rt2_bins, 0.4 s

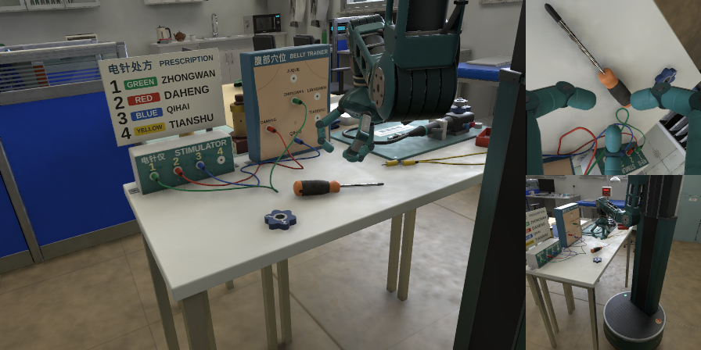R 150 -250 71, 41 33 -85, 67 52 53, 41, tips 0 -29 137, 24 14 136, -25 14 136. Base. Camera 231 481 348, 11 -92 -39, -99 -8 -7

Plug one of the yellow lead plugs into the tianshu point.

0 128 128 128 128 128 128 203 128 132 128 125 126 128 131 127 128 128 128 128
